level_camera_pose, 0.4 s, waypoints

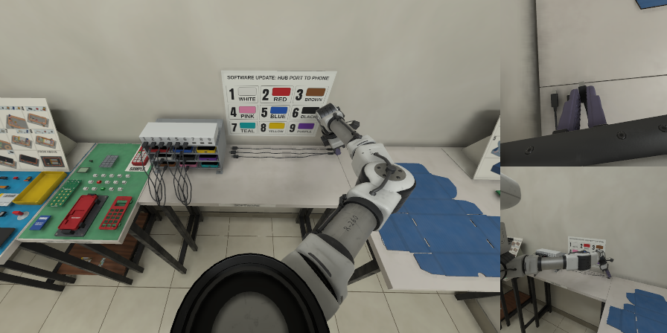R 390 569 592, 49 87 6, 10 1 -100, 11. Base. Head 0 49. Camera 618, 0 75 66, 100 0 0
R597642398549587506510501400011 B500500500 E500500

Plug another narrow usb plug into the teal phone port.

R596613392547584528550501413000 E499500
